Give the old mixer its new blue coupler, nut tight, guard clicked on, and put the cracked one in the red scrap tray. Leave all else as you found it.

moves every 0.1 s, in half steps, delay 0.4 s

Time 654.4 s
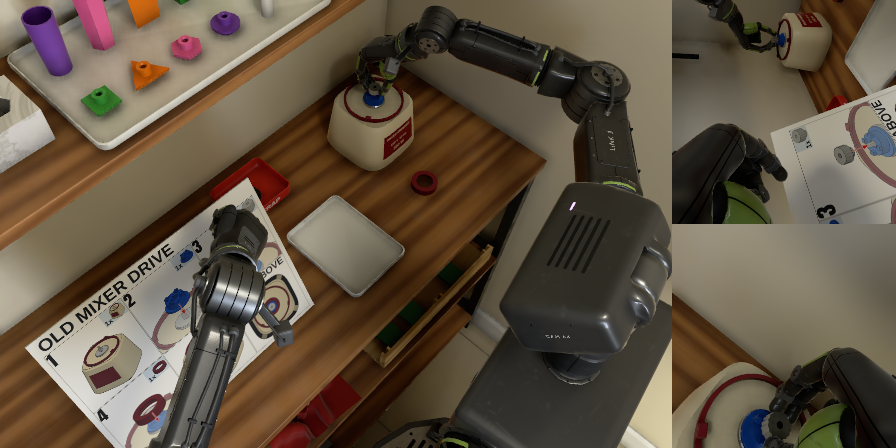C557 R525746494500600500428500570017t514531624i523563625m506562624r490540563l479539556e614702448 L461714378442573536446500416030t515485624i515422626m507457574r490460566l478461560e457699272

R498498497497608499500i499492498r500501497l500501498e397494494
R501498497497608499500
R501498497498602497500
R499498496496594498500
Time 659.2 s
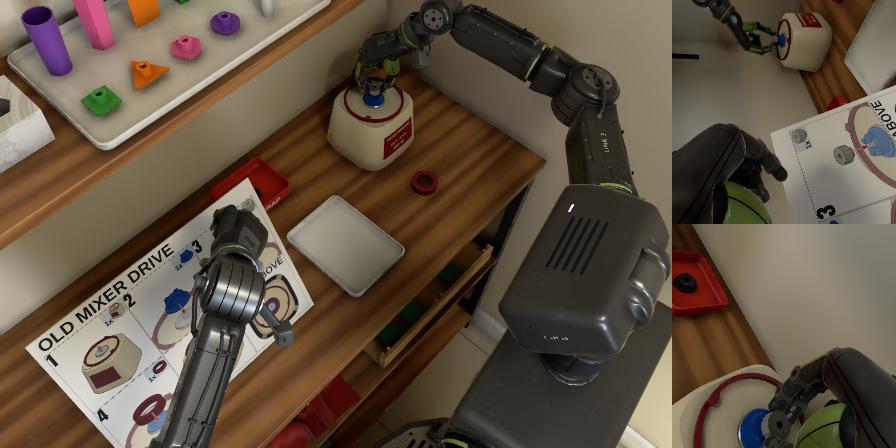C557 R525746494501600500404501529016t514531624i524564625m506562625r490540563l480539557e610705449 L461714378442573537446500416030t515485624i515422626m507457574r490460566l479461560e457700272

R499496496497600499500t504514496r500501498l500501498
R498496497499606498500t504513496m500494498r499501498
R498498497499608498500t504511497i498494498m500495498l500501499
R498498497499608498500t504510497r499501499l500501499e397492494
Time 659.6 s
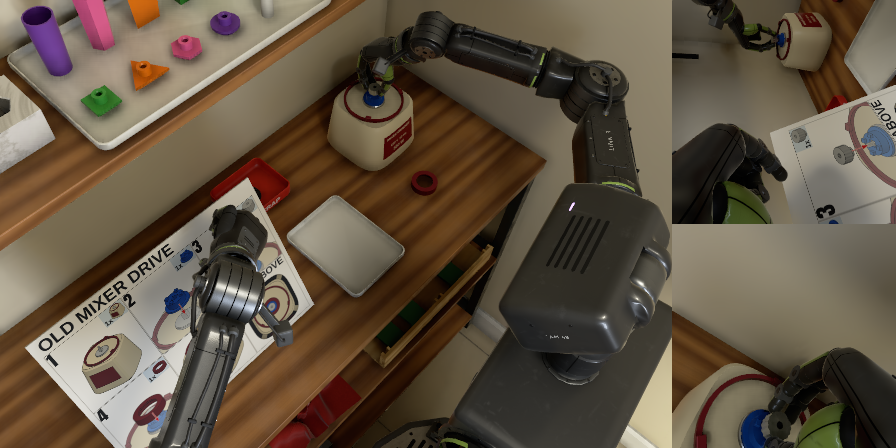C557 R525746494500600500440500580016t513531624i524563625m506562625r491540559l479539554e613702448 L461714378442573536446500416030t515485624i515422626m507457574r490460566l479461560e457700272

R499498496499608498500m500496498l500501499
R499498496499604498500t505511497i499495499r500501499
R499498496497594499500t505513496i499494498m500495498r500502499l500501499
R499498496497582499500t505515496i499493498m500494498
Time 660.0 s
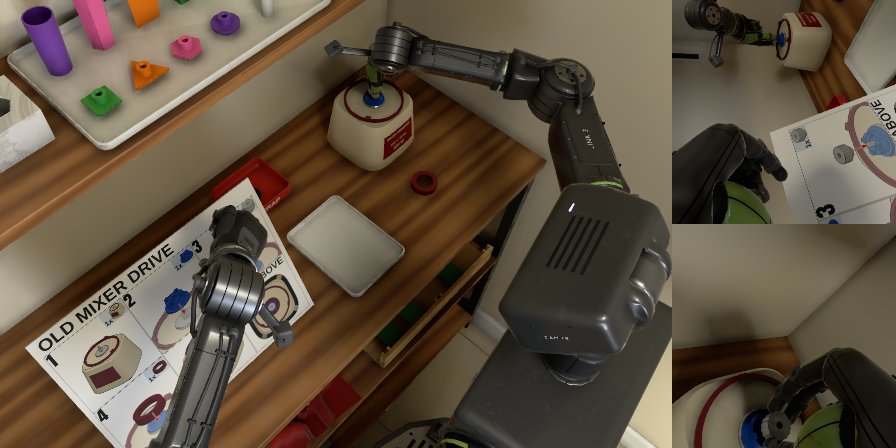C557 R525746494499600500505500600017t514531624i524563625m506562625r490540557l479540552e599702449 L461714378442573536446500416030t515485624i515422626m507457574r490460566l479461560e457700272

R501498494499550498500
R501498494499518498500t505516496i499492498
Rt505515495
Rt504514496
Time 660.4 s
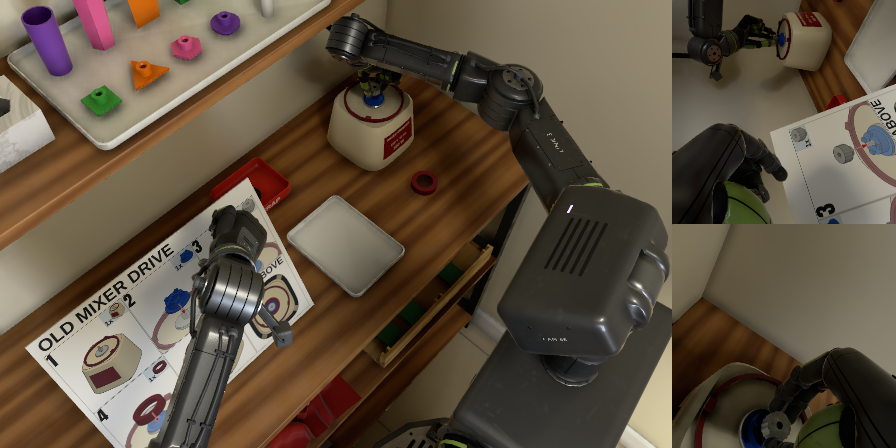C557 R525746494499600501578500562017t514531624i524563625m506562625r490542556l478541551e577701445 L461714378442573536446500416030t515485624i515422626m507457574r490460566l479461560e457700272

Rt503510497i498494498m500495498
R501500497498498501500t501503499i499498499m500498499
R501498497498490501500t499499500i500501500m500501500
R501498497500458500500t500497500i500503500m500504500e547496516
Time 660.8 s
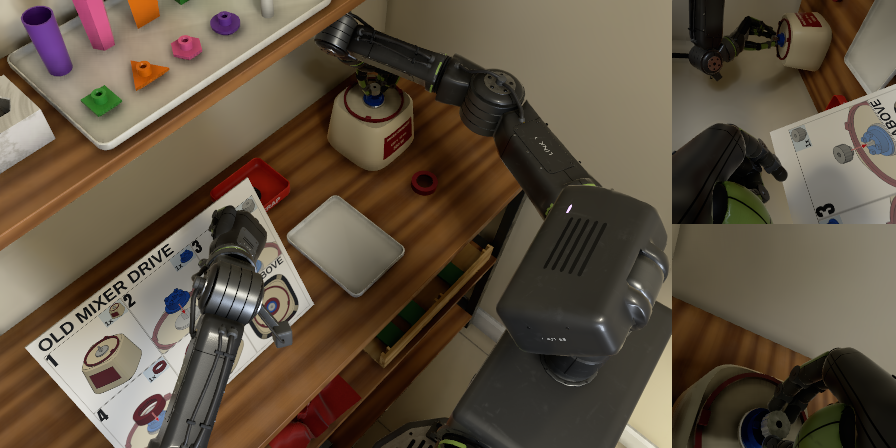C557 R525746494500600501586499550016t515532624i524563625m506562625r490543556l478542551e569701442 L461714378442573537446500416030t515485624i515422626m507457574r490460566l479461560e457700272

R502498499500426500500t500495500i500505500m500505500
R502498499500408500500t500492500i500507500m500509500r500499502l501498504
R502498499500398500500i500505500m500508500r500498506l500499503
R503496498501392502500i500502500m500504500r500499504l501498506e607496512
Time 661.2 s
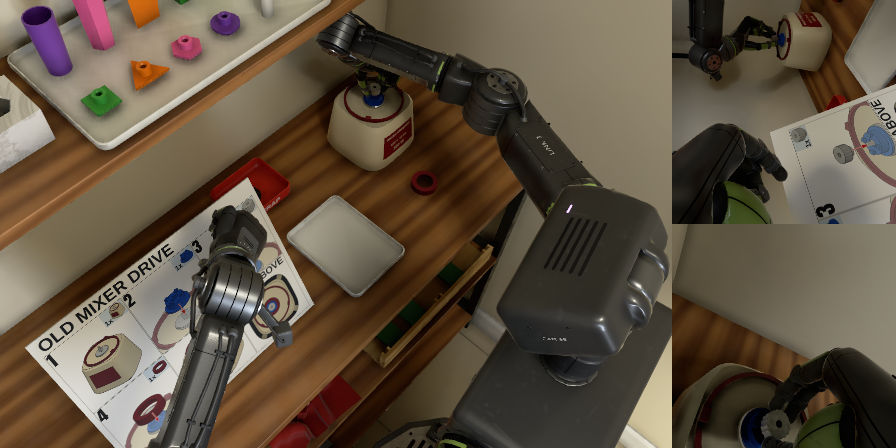C557 R525746494500600500585500553018t515531624i524565625m506563625r490543556l478542551e570701443 L461714378442573537446500416030t515485624i515422626m507457574r490460566l479461560e457700272

R503496498501392502500t500499500m500500501
R502496496503392501500m500498500r500500502l500500503
R502496499503396501500l500500502
R502496499500400500500r500500502l500500502
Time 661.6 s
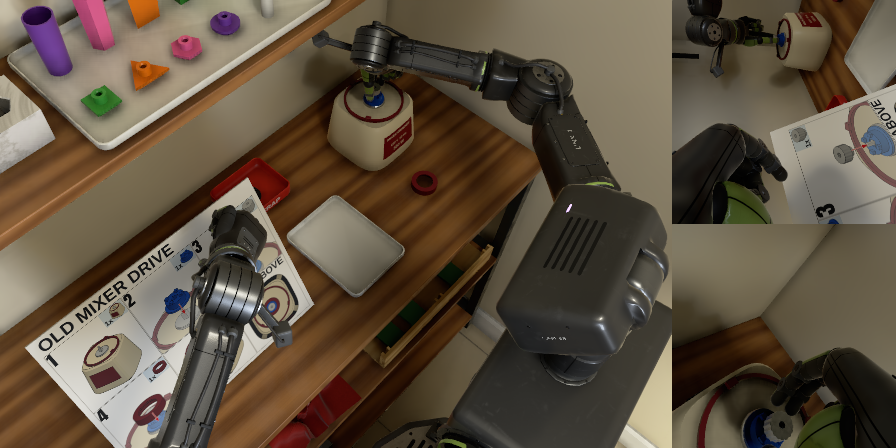C557 R525746494500600500524500597035t515523624i524572626m506573625r490541560l478540554e590701448 L461714378442573537446500416030t515485624i515422626m507457574r490460566l478461560e457700272

R500496500501408502500r500500502
R501498502501416502500r500500502
R503496501500418500500r500500502
R502496499500416500500e472506505
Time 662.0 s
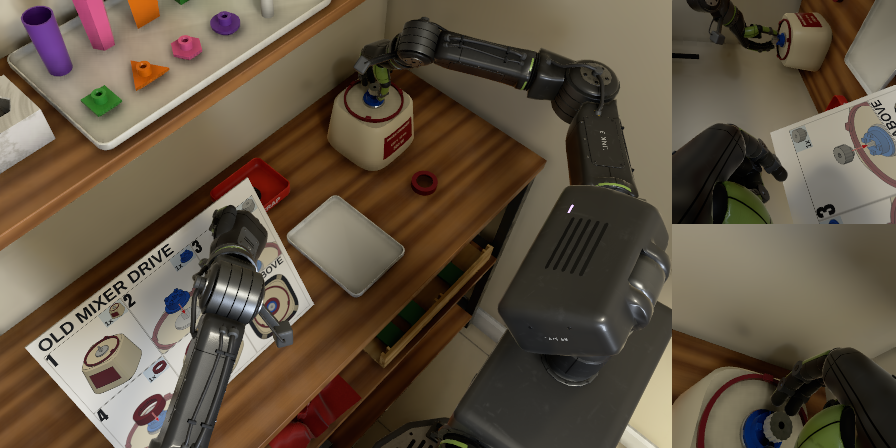C557 R525746494501600500447500585034t515522624i524572625m506571625r490541562l478539558e610702449 L461714378442573537446500416030t515485624i515422626m507457574r490460566l479461560e457700272

R499498498501416502500r500499501
R499498498501416502500r500499501
R501500497502418499500
R499498496500442500500
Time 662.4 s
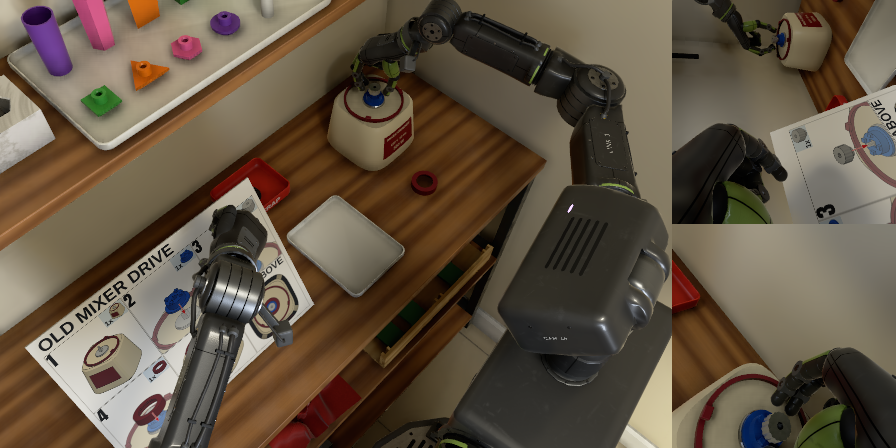C557 R525746494501600500406501534034t515522624i524572625m506571625r490541565l478539559e613704448 L461714378442573536446500416030t515485624i515422626m507457574r490460566l479461560e457700272

R499496496500474500500
hold
R504496495
hold
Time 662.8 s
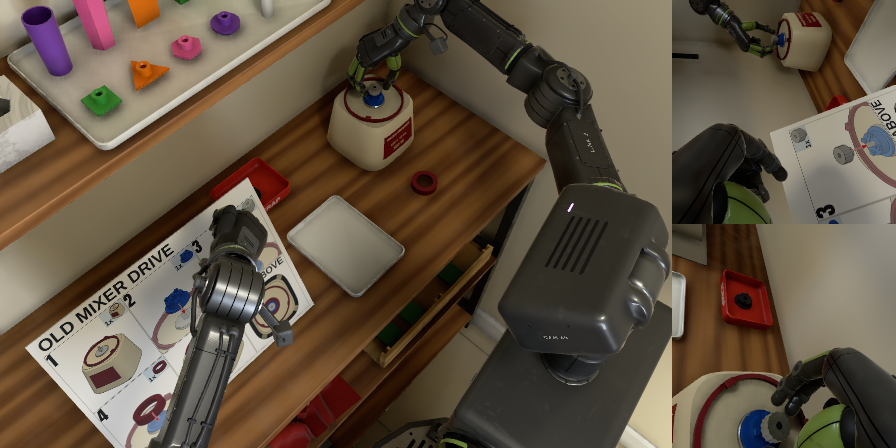C557 R525746494500600500402500480034t515522624i524572625m506571625r490540566l478539559e599705449 L461714378442573536446500416030t515485624i515422626m507457574r490460566l479461560e457700272

hold
R499498498500504500500t500502500i500497500m500498500
Rt500505500i500494500m500491500
R502498499501506502500m500496500
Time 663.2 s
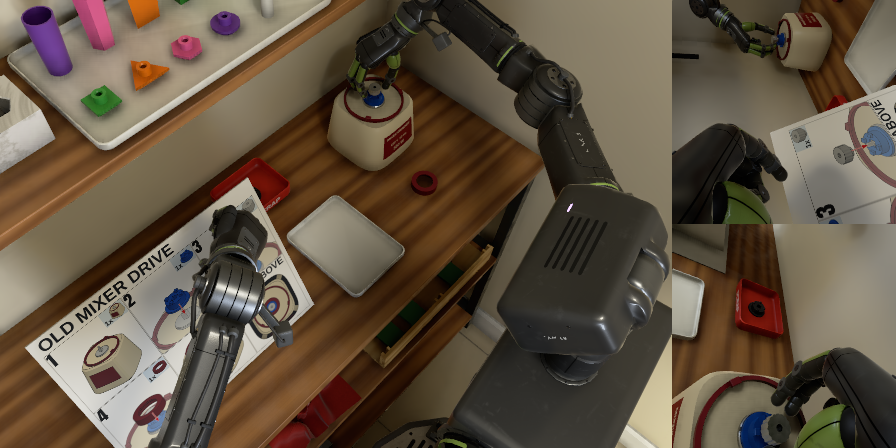C557 R525746494500600500405500469034t515522624i524572625m506571625r490540566l478539559e595705449 L461714378442573537446500416030t515485624i515422626m507457574r490460566l479461560e457700272

R502496496501506502500t500504500i500494500m500495500
R502496496500508500500t500504500i500495500m500497500
R501496497500516500500t501500500i500498500m500499500
R501498497500544500500t501504499i499499499m500499499e550492503
